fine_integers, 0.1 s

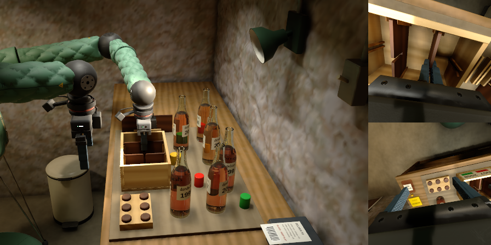R 517 -492 254, 0 0 -100, 7 100 0, 110. L 701 -198 94, 0 0 -100, 7 100 0, 5. Camera 582 -1369 756, 20 88 -43, 98 -21 3
51740,-49212,25435,1051,31389,15,11000,70065,-19801,9382,1041,31376,-40,527

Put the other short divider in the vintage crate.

51731,-49204,25427,1059,31390,11,11000,70024,-19786,8667,1038,31366,-54,27
